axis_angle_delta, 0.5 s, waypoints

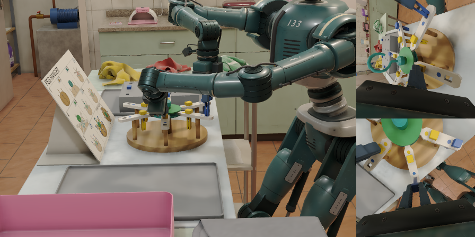R 367 -35 163, 2 -1 -100, -76 -65 -1, 17. L 496 -69 130, -40 -65 -65, 33 56 -76, 0. Base. Camera 1038 1613 697, -31 -89 -32, -94 34 -3

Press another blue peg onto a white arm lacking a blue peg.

right position: 0.0 0.0 -0.4; gripper: 0.0
left position: 0.0 0.0 0.0; gripper: 0.0
base: 0.0 0.0 0.0
